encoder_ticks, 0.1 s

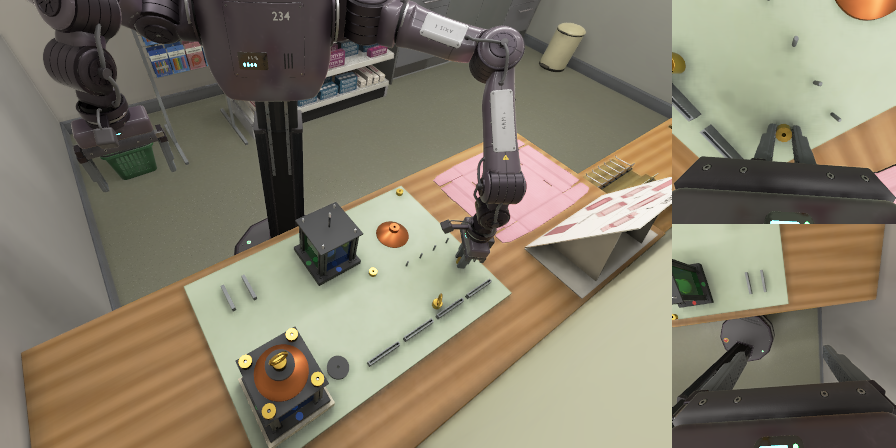R joints 148 51 -135 123 -76 30 127, 403 -248 343, 0 0 -100, 41 -91 0, 110. L joints 85 65 -123 74 -52 8 1, 447 492 26, 0 0 -100, -98 20 0, 22. Torso joints 822. Base. Camera 923 44 818, -61 11 -78, 11 99 6
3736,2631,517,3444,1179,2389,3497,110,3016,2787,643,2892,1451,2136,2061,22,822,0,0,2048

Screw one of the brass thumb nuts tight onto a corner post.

3737,2632,517,3445,1179,2389,3497,110,3033,2800,647,2913,1432,2127,2061,17,822,0,0,2048
